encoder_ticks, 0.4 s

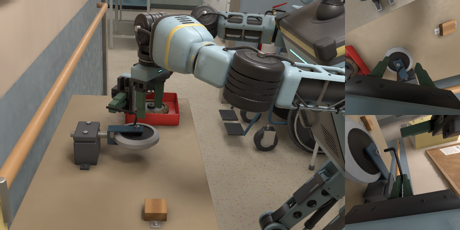R joints 121 20 -127 71 -115 -38 -55, 670 15 140, 36 93 -4, 1 4 100, 5. L joints 124 18 -88 76 96 -96 25, 571 80 169, 0 0 -100, 55 83 1, 70. Torso joints 406. Base. Camera 588 984 580, -8 -90 -43, -100 6 6
3422,2275,597,2851,740,1616,1418,5,3461,2250,1047,2914,3136,956,2336,70,406,0,0,2048

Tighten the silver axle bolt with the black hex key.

3417,2272,593,2844,733,1605,1423,0,3461,2250,1047,2914,3136,956,2336,70,406,0,0,2048
